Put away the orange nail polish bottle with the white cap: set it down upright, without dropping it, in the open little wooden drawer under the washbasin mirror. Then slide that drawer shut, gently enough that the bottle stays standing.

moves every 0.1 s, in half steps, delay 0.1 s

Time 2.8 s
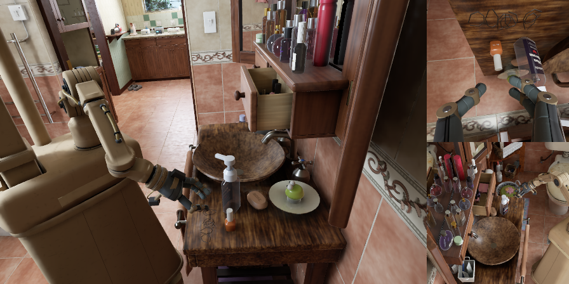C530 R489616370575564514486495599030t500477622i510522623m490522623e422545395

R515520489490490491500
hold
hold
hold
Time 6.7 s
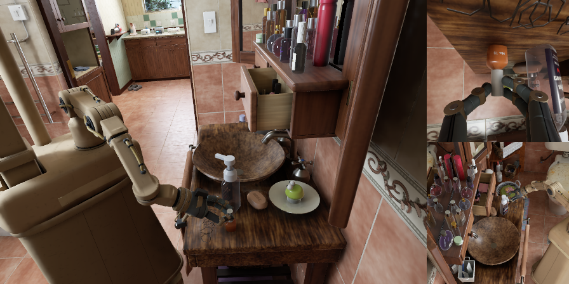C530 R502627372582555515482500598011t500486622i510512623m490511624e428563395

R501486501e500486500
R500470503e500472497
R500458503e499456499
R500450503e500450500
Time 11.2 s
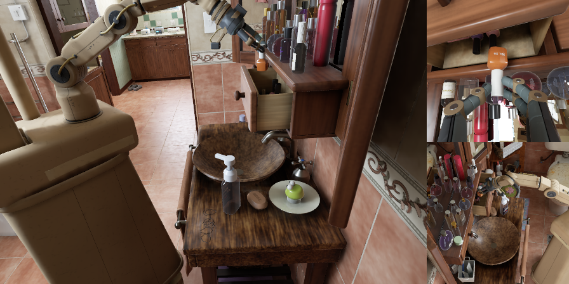C530 R532533430574565483523500597011t500486622i510511624m490510623e438509439

hold
hold
hold
R501512501499498504500
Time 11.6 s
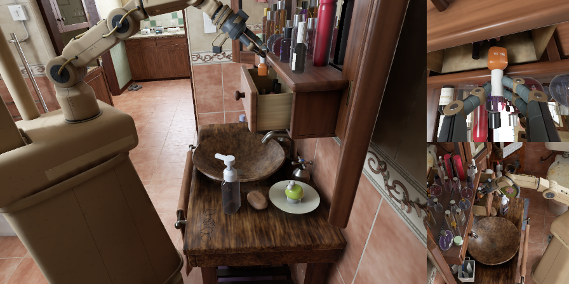C530 R532535430573566483523500597011t500486622i510511624m490510623e439511439

R500528503499496507500
R500534503499496507500
R499536501498498509500
R499538501499498510500i500494497m500495498
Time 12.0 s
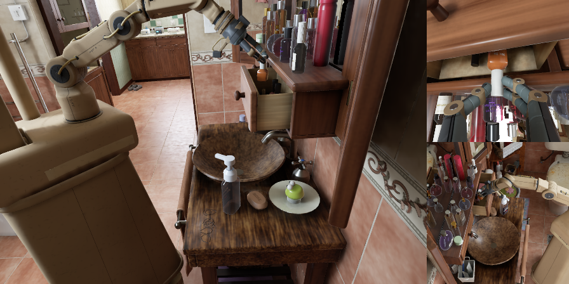C530 R532541430570570484521502598011t500486622i510511624m490510623e440514439

R501536501500498508500
R503534500500500506500
R503530500
R504524501500500503500
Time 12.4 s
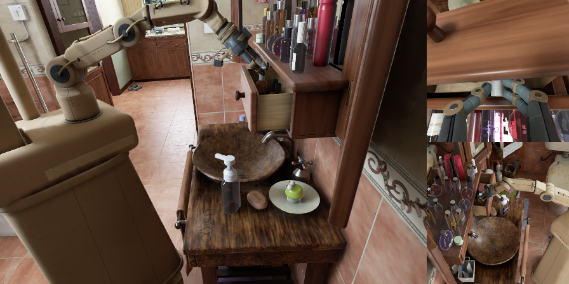C530 R532548430566573484520503598011t500486622i510511623m490510623e442517439

R504520501
R504518501
R504514501
R503512500
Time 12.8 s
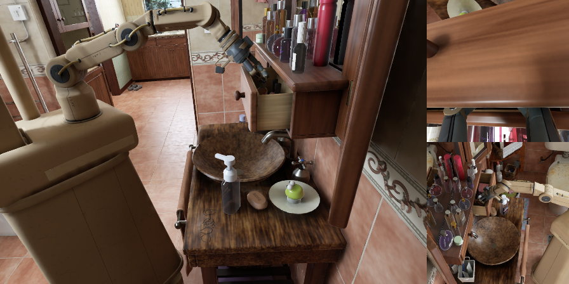C530 R533554430565574484520503598011t500486622i510511623m490510623e443520439

R503508500
hold
hold
hold
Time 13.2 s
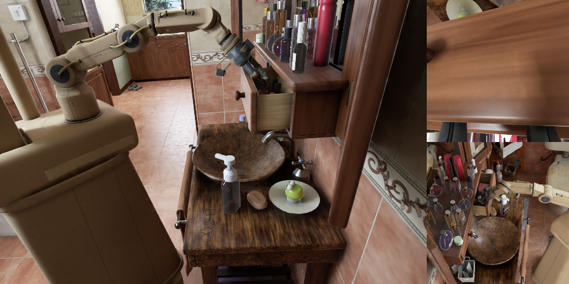C530 R533555430565574484520503598011t500486622i510511623m490510623e444521439

R500500500500500500500
hold
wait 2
Rt500506498i500495499m500496499
Rt500503499i500498499m500498499
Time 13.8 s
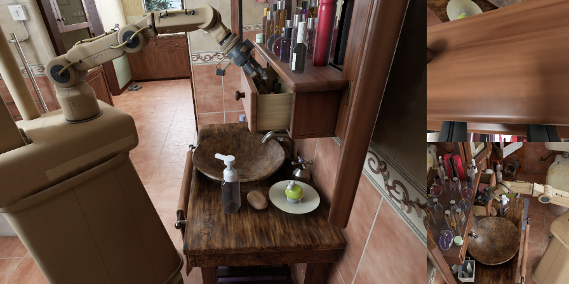C530 R533555430565575484520503598011t500486622i510511623m490510623e444521439

Rt500499500i500501500m500501500
hold
Rt500498500i500502500m500502500
Rt500497500i500502500m500502500
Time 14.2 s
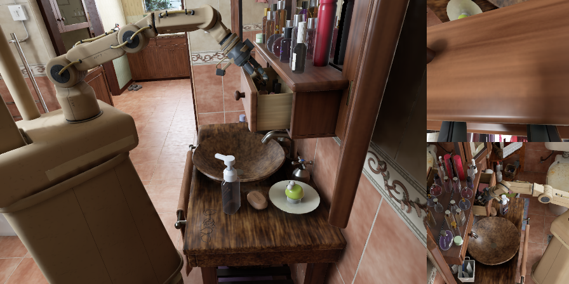C530 R533555430565575484520503598013t500484622i510513623m490512623e444521439

Rt500495500i500506500m500505500
Rt500492500i500509500m500507500
Rt500492500i500509500
Rt500493500i500508499m500504500
